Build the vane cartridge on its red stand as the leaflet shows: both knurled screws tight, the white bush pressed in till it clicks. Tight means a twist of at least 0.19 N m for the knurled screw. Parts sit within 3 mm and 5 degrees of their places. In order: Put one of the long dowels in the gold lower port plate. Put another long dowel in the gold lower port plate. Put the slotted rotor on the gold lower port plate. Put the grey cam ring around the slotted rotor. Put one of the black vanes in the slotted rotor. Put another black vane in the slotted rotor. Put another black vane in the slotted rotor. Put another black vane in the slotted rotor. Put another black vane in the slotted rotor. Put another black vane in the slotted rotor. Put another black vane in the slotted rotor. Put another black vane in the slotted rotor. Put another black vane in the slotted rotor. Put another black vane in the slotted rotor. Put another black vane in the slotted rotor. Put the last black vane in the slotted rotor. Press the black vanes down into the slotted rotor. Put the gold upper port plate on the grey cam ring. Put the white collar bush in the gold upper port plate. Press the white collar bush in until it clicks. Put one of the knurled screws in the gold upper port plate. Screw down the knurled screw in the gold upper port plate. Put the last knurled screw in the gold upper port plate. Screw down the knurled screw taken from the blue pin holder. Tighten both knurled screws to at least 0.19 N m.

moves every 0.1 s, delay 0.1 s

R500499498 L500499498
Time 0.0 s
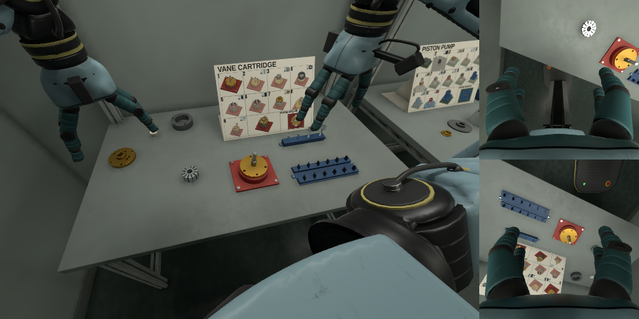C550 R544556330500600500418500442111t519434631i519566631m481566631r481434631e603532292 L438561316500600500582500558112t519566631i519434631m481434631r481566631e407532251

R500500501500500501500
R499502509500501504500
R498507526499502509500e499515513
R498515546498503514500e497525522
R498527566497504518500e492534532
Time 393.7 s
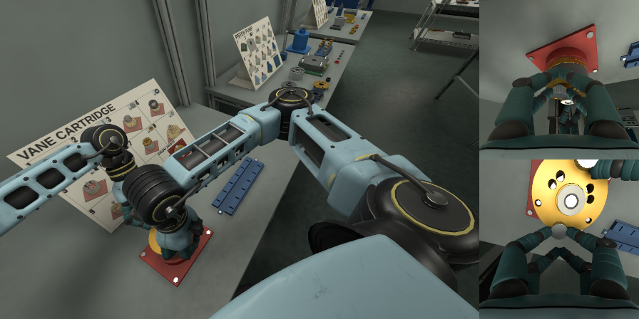C550 R467616283500600500521500598017t519484630i519517630m481506630r481496631e525562332 L441619299526588461583500556000t519504629i519495630m481484630r481518631e401563248

Ri494464477 L504499500500516500500
Ri494464477 L504499500500518500500
Ri494464477 L505499500500518500500
Ri494464477 L505499500500518501500
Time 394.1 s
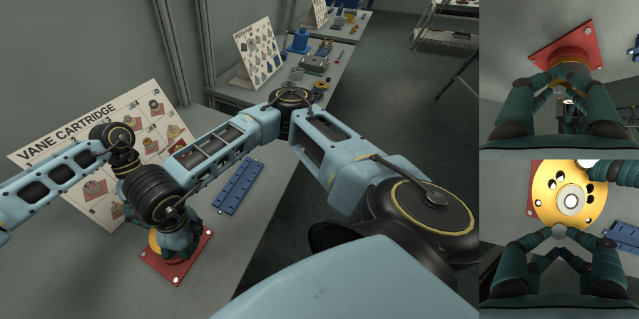C550 R467616283500600500521500598017t519484630i519517630m481506630r481496631e525562332 L442619299520588458591500542000t519504629i519495630m481484630r481518631e404563251

Ri494464477 L504499499500513500500
Ri494464477
Ri494464477
Ri494464477
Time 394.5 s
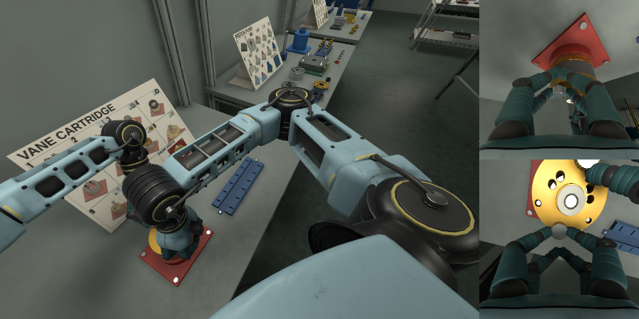C550 R467616283500600500521500598017t519484630i519517630m481506630r481496631e525562332 L443619299513588455596500527000t519504629i519495630m481484631r481518631e407562253

Ri494464477
Ri494464477
Ri494464477
Ri494464477
Ri494464477
Ri494464477
Ri494464477
Ri494464477
Ri494464477
Ri494464477 Lt500478486r500463478
Ri495464477 L501499498t500484490i500526482m500531483r500469483
Ri495464477 Lt500501498i500506495m500514494r500485494
Ri495464477 Lt500515502i500487501m500497500r500501500
Ri495464477 Lt500517502i500483502m500494501r500505501
Ri495464477 Li500483502m500494500r500505500
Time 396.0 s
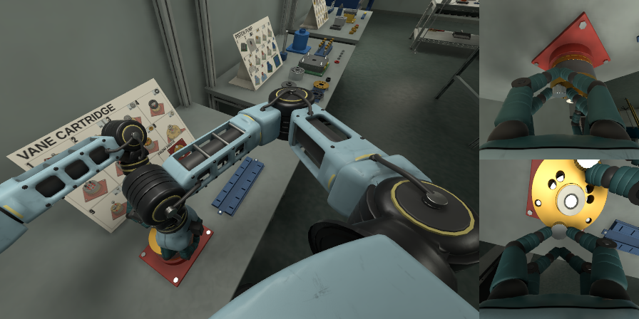C550 R467616283500600500521500598017t519484631i519517630m481506630r481496631e525562332 L443619299513588455596500527000t519508629i519494629m481482631r481518631e407562253

Ri495464477 Lm500495500r500505500
Ri495464477 Lm500498500r500502500
Ri495464477
Ri495464477 Lm500501500r500499500
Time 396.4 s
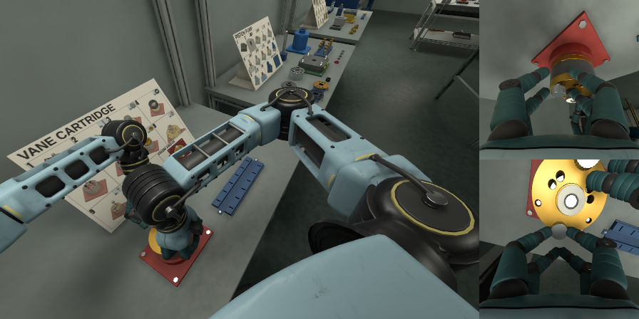C550 R467616283500600500521500598017t519484630i519517630m481506630r481496631e525562332 L443618299513588455596500527029t519522631i519478631m481476631r481523631e407562254

Ri495464477 L500500499
Ri495464477
Ri495464477
Ri495464477
Ri495464477 L500499499
Ri495464477 L499499498500494500500
Ri495464477 L496499497501479501500
Ri495464477 L494499495501464500500
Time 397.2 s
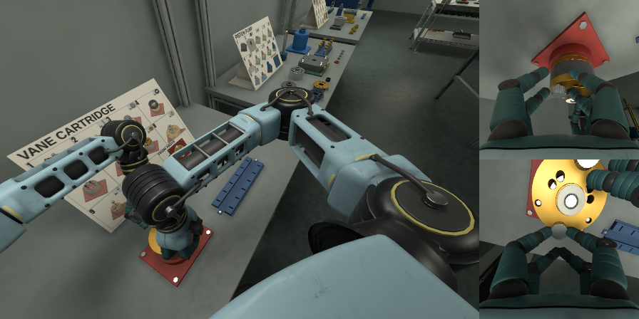C550 R467616283500600500521500598017t519484630i519517630m481506630r481496631e525562332 L443619299514588455595500530029t519522631i519477631m481477631r481523631e407562253

Ri495464477 L492499494500454500500
Ri495464477 L492499493500451500500
Ri495464477 L493499492500450500500
Ri495464477 L494499491500450500500
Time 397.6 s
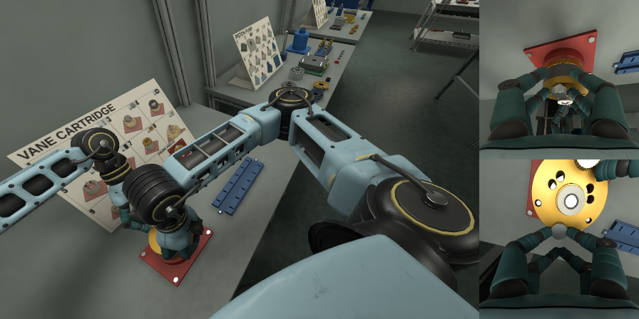C550 R467616283500600500521500598017t519484630i519517630m481506630r481496631e525562332 L441619298534589469568500573029t519522631i519477631m481477631r481523631e398564245

Ri495464477 L496499489500450499500
Ri495464477 L497499489500450499500
Ri495464477 L499499489500450499500
Ri495464477 L500499490500456499500
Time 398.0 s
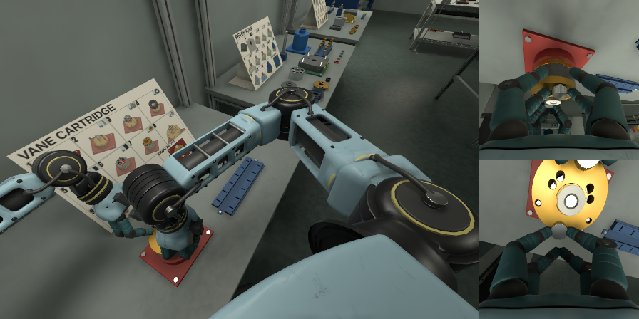C550 R467616283500600500521500598017t519484630i519517630m481506630r481496631e526562332 L440619296544589490523500597029t519522631i519477631m481477631r481523631e387565230

Ri495464477 L501499493499472499500
Ri495464477 L501500496499487499500
Ri495464477
Ri495464477 L500500499
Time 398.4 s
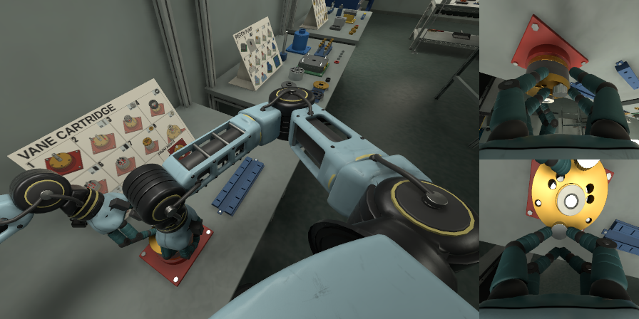C550 R467616284500600500521500598017t519484630i519517630m481506630r481496631e525562332 L440618294546589507484500599029t519522631i519477631m481477631r481523631e383565221

Ri495464477
Ri495464477
Ri495464477
Ri495464477
Ri495464477
Ri495464477
Ri495464477
Ri495464477
Ri495464477 L501499500
Ri495464477 L501499501501499500500
Ri495464477
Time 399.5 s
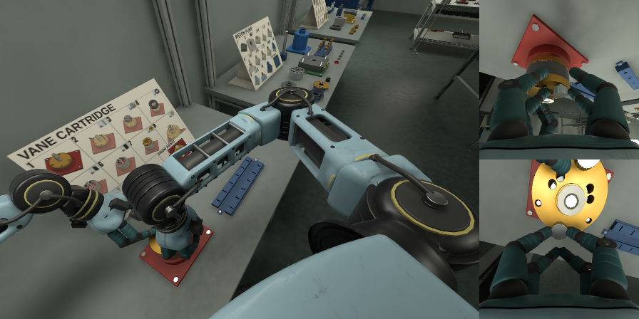C550 R467616284500600500521500598017t519484630i519517630m481506630r481496631e525562332 L440618294546589507484500599029t519522631i519477631m481477631r481523631e383565220

Ri495464477 L501500500
Ri495464477 L501500499500500500500
Ri495464477
Ri495464477
Ri495464477
Ri495464477
Ri495464477
Ri495464477 Lt500495500i500505500m500505500r500495500
Ri495464477
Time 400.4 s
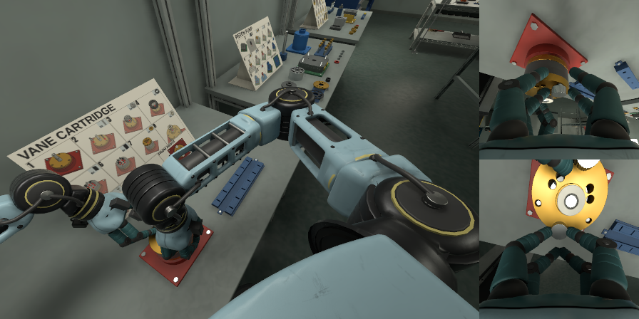C550 R467616283500600500521500598017t519484630i519517630m481506630r481496631e525562332 L440618295546588508483500599029t519522631i519477631m481477631r481522631e383565220

Ri495464477 Lt500495500m500505500
Ri495464477 Lt500495500i500505500m500502500r500498500
Ri496464477 Lt500495500i500505500m500499500r500501500
Ri496464477 Lt500495500m500499500
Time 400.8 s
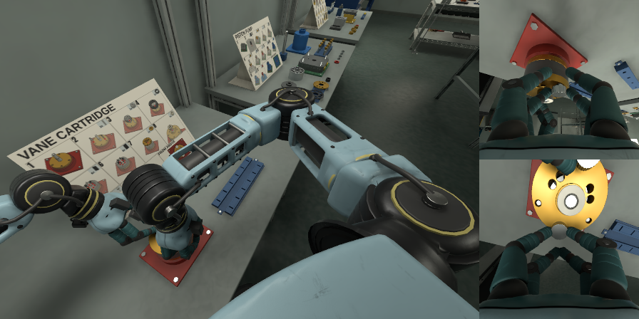C550 R467616284500600500521500598017t519484630i519517630m481506630r481496631e525562332 L440618295546588508483500599019t519517631i519482631m481481631r481519631e383565220

Ri496464477 Lt500495500i500505500
Ri496464477 Lt500495500i500505500
Ri496464477 Lt500495500m500501500r500499500
Ri496464477 Lt500495500i500505500
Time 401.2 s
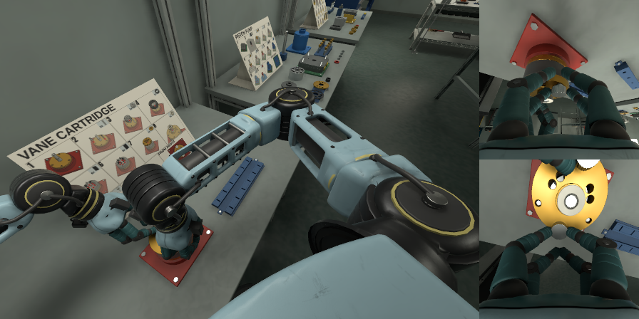C550 R467616284500600500521500598017t519484630i519517630m481506630r481496631e525562332 L440618295546588508483500599005t519510631i519488631m481480631r481520631e383565220

Ri496464477 Lt500495500i500505500
Ri496464477 Li500505500
Ri496464477 Lt500499500i500503500m500502500
Ri496464477 Lt500494497i500508496m500510497r500490497
Ri496464477 Lt500486492i500520489m500523491r500478491
Ri496464477 Lt500478486i500531478m500534481r500466482
Ri496464477 Lt500476484i500534474m500537477r500463478
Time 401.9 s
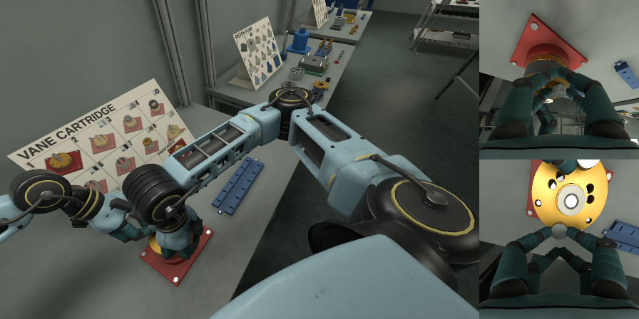C550 R467616283500600500521500598017t519484630i519517630m481506630r481496631e525562332 L440618295546588508483500599000t519504631i519493631m481482631r481518631e383565220

Ri496464477
Ri496464477 Lt500478485m500536478
Ri496464477
Ri496464477
Ri496464477
Ri496464477
Ri496464477
Ri496464477
Ri496464477
Ri496464477
Ri496464477 L500499500500506500500
Ri496464477 L499499502500512500500
Ri496464477 L499499503500518500500
Ri496464477 L500499503500520500500
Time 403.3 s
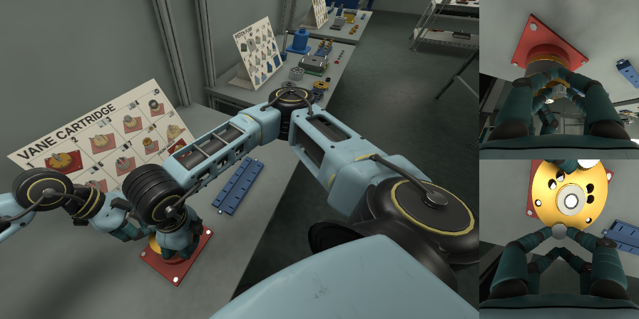C550 R467616284500600500521500598017t519484630i519517630m481506630r481496631e525562332 L440618295546588505489500599000t519503630i519494630m481483631r481517631e383565222

Ri496464477 L500499503500521500500
Ri496464477 L500499504500521500500
Ri496464477 L500499504500521500500
Ri496464477 L501499504500521500500
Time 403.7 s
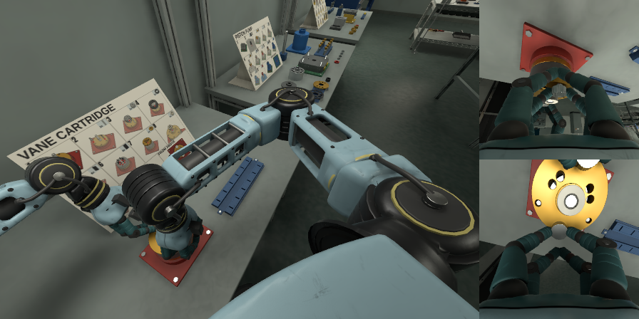C550 R467616283500600500521500598017t519484630i519517630m481506630r481496631e525562332 L440619296546588494513500599000t519503630i519494630m481483631r481517631e386565228

Ri496464477 L501499504500520500500
Ri496464477 L501499504501520500500
Ri496464477 L501499503501520500500
Ri496464477 L501499504501521500500
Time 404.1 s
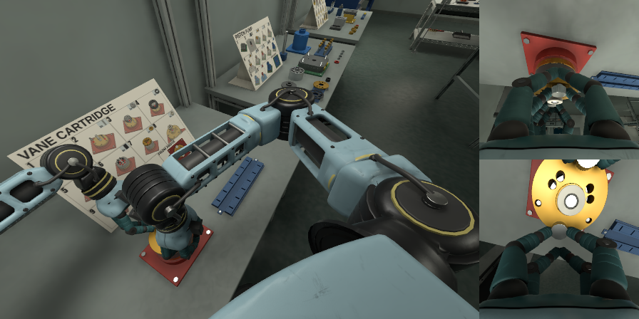C550 R467616284500600500521500598017t519484630i519517630m481506630r481496631e525562332 L440619297544588483536500593000t519503630i519494630m481483631r481517631e390566235

Ri496464477 L502499504500521500500
Ri496464477 L502499504500521500500
Ri496464477 L502499503500521500500
Ri496464477 L503499503500521500500
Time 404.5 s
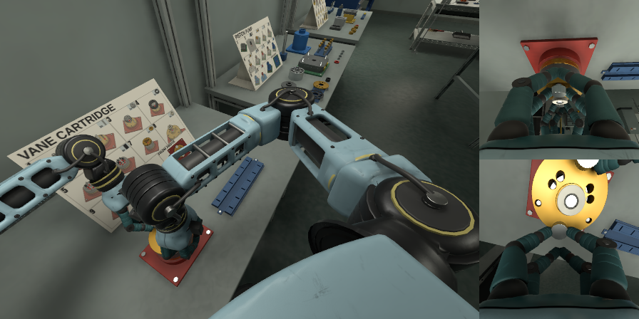C550 R467616284500600500521500598017t519484630i519517630m481506630r481496631e525562332 L441619298539588473558500582000t519503630i519494630m481483631r481517631e394565241

Ri496464477 L503499503500520500500
Ri496464477 L503499503500520500500
Ri496464477 L503499503501520500500
Ri496464477 L504499503501521500500
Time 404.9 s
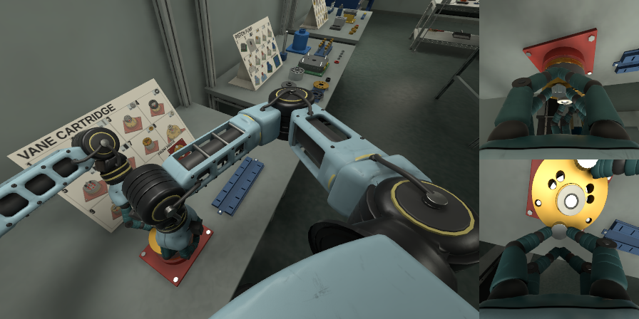C550 R467616284500600500521500598017t519484630i519517630m481506630r481496631e525562332 L441619299532588465574500568000t519503630i519494630m481483631r481517631e399565246

Ri496464477 L504499503501521500500
Ri496464477 L504499503500521501500
Ri496464477 L504499503500521501500
Ri496464477 L504499502500520500500
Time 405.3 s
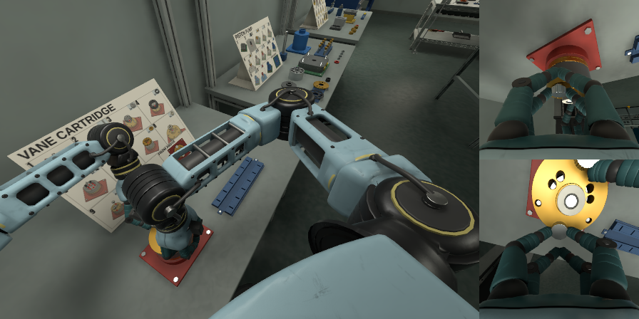C550 R467616284500600500521500598017t519484630i519517630m481506630r481496631e525562332 L442619299522588458589499545000t519503630i519494630m481483631r481517631e404564251

Ri496464477 L504499502501515500500
Ri496464477
Ri496464477
Ri497464477 L501499501500501500500
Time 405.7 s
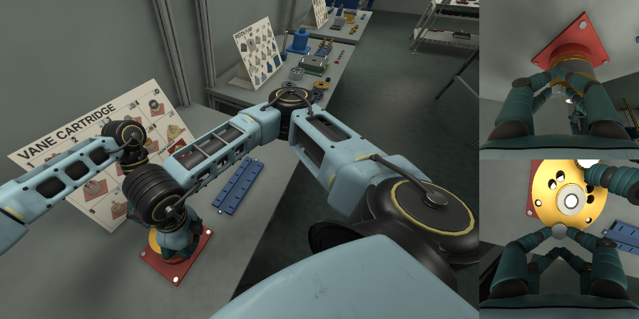C550 R467616284500600500521500598017t519484630i519517630m481506630r481496631e525562332 L443619300513588455596500527000t519503630i519494630m481483631r481517631e407563254

Ri497464477
Ri497464477
Ri497464477
Ri497464477 L500500499
Ri497464477
Ri497464477
Ri497464477
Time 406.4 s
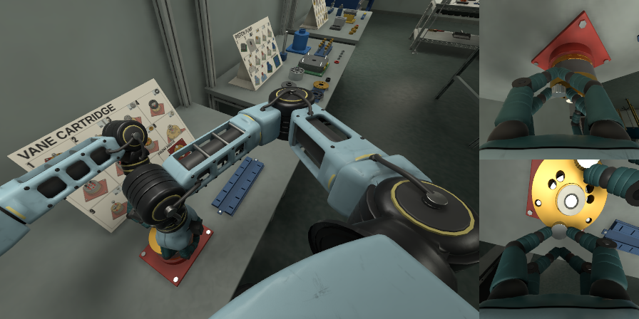C550 R467616284500600500521500598017t519484630i519517630m481506630r481496631e525562332 L443619300513588455596500526000t519503630i519494630m481483631r481517631e407563254

Ri497464477
Ri497464477
Ri497464477
Ri497464477
Ri497464477 Li500533475
Ri497464477 Lt500486491i500525483m500529485r500472485
Ri497464477 Lt500504498i500503495m500511495r500490495
Ri497464477 Lt500519501i500485500m500495500r500505500
Ri497464477 Lt500520501i500481501m500492500r500508500
Ri497464477 Lt500516502m500492501r500508501
Ri497464477
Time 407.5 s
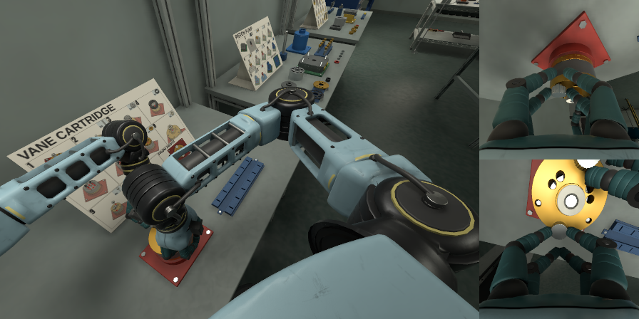C550 R467616283500600500521500598017t519484630i519517630m481506630r481496631e525562332 L443619299513588455596500527017t519518630i519485630m481479631r481521630e407563254

Ri497464477 Lm500498500r500502500
Ri497464477
Ri497464477 Lm500501500r500499500
Ri497464477 Lm500501500
Ri497464477
Ri497464477
Ri497464477
Ri497464477
Ri497464477
Ri497464477
Ri497464477
Ri497464477
Ri497464477
Ri497464477
Ri497464477 L499499498500493500500e496495498
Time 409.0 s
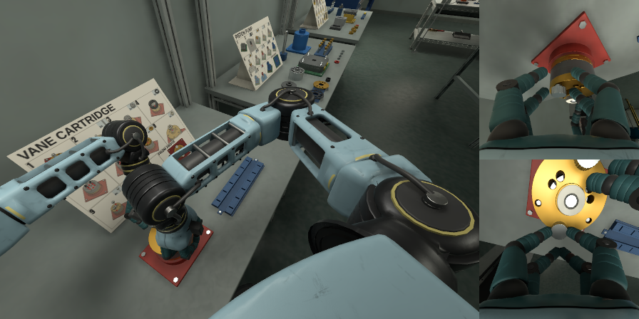C550 R467616283500600500521500598017t519484630i519517630m481506630r481496631e525562332 L443619299513588455596500527033t519525631i519476631m481475631r481525631e407563253

Ri497464477 L496498498500477500500
Ri497464477 L494498497500462500500e476496481
Ri497464477 L492499495500453500500
Ri497464477 L493499493500451500500
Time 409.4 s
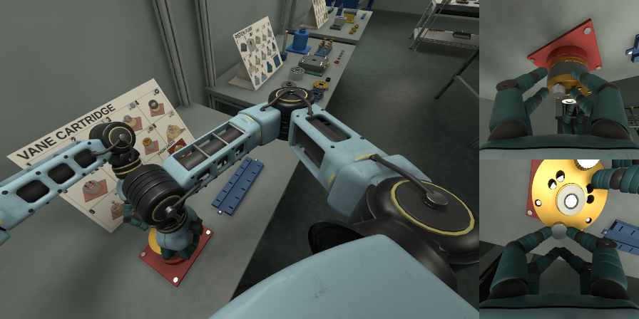C550 R467616283500600500521500598017t519484630i519517630m481506630r481496631e525562332 L442619299524588460586500552033t519525631i519475631m481475631r481525631e403562251

Ri497464477 L493499491500450500500
Ri497464477 L494499491500450499500e468508457
Ri497464477 L495499490500450499500
Ri497464477 L497500489500450499500
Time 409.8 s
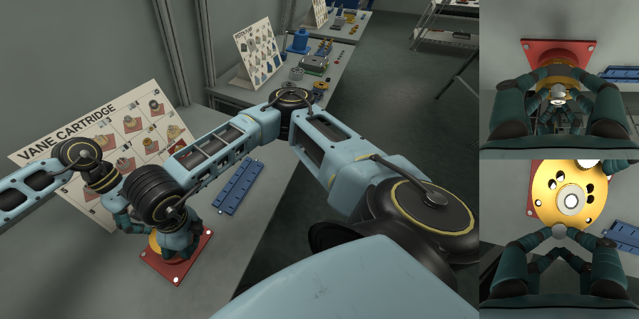C550 R467616283500600500521500598017t519484630i519517630m481506630r481496631e525562332 L440619297542589480543500590033t519525631i519475631m481476631r481525631e392563238

Ri497464477 L499499489500450500500
Ri497464477 L501499490500457499500
Ri497464477 L501499493500473499500
Ri497464477
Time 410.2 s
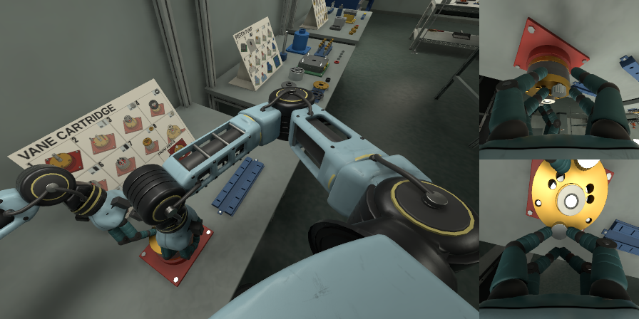C550 R467616284500600500521500598017t519484630i519517630m481506630r481496631e526562332 L440619295546589506489499599033t519525631i519475631m481476631r481525631e384564223

Ri497464477
Ri497464477
Ri497464477
Ri497464477
Ri498464477
Ri498464477
Ri498464477
Ri498464477
Ri498464477
Ri498464477 Lt500495500i500504501m500505500r500495500
Ri498464477
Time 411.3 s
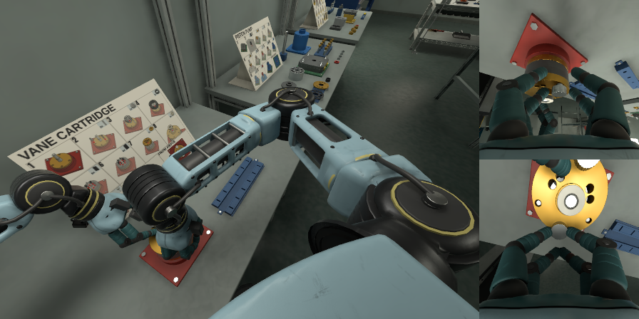C550 R467616284500600500521500598017t519484630i519517630m481506630r481496631e525562332 L440619294546588508484500599033t519525631i519475631m481476631r481524631e383564221

Ri498464477 Lt500495500i500504500m500505500r500495500
Ri498464477 Lt500495500i500505500m500505500r500495500
Ri498464477 Lt500495500i500506500m500505500r500495500
Ri498464477 Lt500495500m500501500r500499500
